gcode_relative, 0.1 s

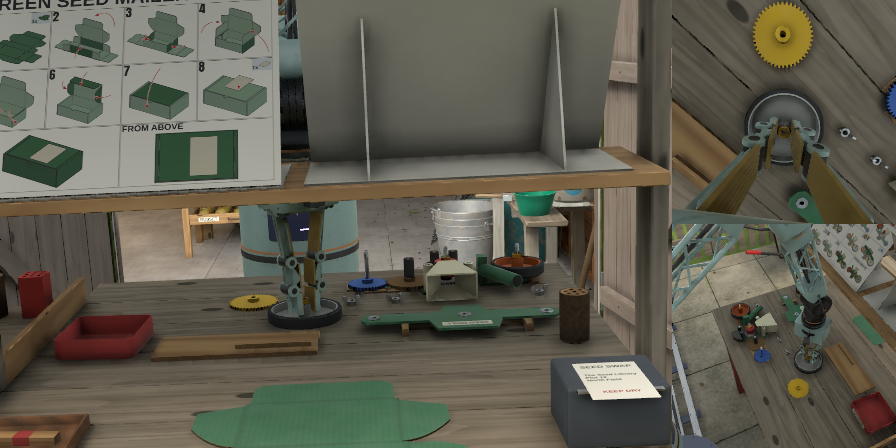R 746 54 886, 0 0 -100, -59 81 0, 21. Camera 2398 171 1363, -98 -3 -21, -2 100 -5

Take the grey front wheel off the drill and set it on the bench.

G91 G1 X0.0 Y-0.1 Z0.0 A0.0 B0.0 C0.0 S34.2
